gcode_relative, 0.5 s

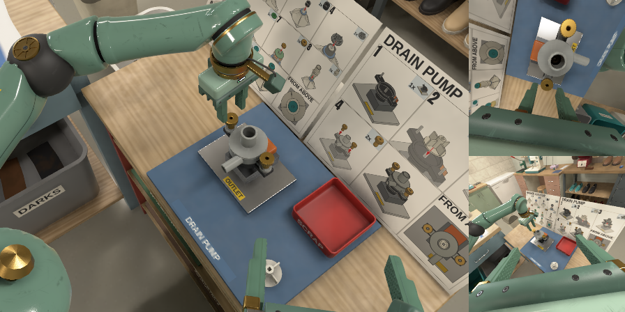R 395 -187 447, 74 45 -50, 52 -86 -1, 110. L 637 114 164, 0 -1 -100, -99 16 0, 36. Base. Camera 255 -184 831, 40 30 -87, 62 -78 2

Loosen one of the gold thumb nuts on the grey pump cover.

T2 G91 G1 X-0.7 Y-0.5 Z-23.2
